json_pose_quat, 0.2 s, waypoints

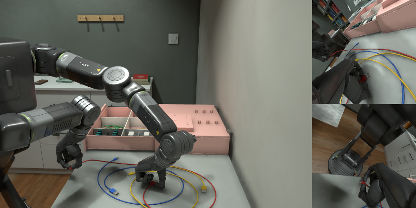R 280 100 850, 21 1 -98, -98 -6 -21, 1, tips 18 35 106, 20 57 107, 6 45 63, -10 42 56, -22 42 51. L 504 230 795, -1 1 -100, 99 -15 -1, 10, tips 17 -29 106, 18 -65 107, 6 -43 74, -10 -40 66, -22 -39 60. Base. Camera 926 -402 1324, -52 80 -31, 84 54 0
{"right": {"position": [0.280, 0.100, 0.850], "rotation": [0.076, -0.726, 0.680, -0.072], "gripper": 0.001, "thumb": [0.018, 0.035, 0.106], "index": [0.020, 0.057, 0.107], "middle": [0.006, 0.045, 0.063], "ring": [-0.010, 0.042, 0.056], "little": [-0.022, 0.042, 0.051]}, "left": {"position": [0.504, 0.230, 0.795], "rotation": [0.007, -0.758, -0.652, 0.003], "gripper": 0.010, "thumb": [0.017, -0.029, 0.106], "index": [0.018, -0.065, 0.107], "middle": [0.006, -0.043, 0.074], "ring": [-0.010, -0.040, 0.066], "little": [-0.022, -0.039, 0.060]}, "base": [0.000, 0.000, 0.000]}

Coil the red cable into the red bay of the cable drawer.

{"right": {"gripper": 0.000, "thumb": [0.019, 0.044, 0.101], "index": [0.021, 0.048, 0.103], "ring": [-0.010, 0.041, 0.057]}, "left": {"position": [0.504, 0.230, 0.793], "rotation": [0.008, -0.758, -0.653, 0.003], "gripper": 0.003, "thumb": [0.017, -0.034, 0.107], "index": [0.018, -0.061, 0.108], "middle": [0.006, -0.044, 0.073]}}
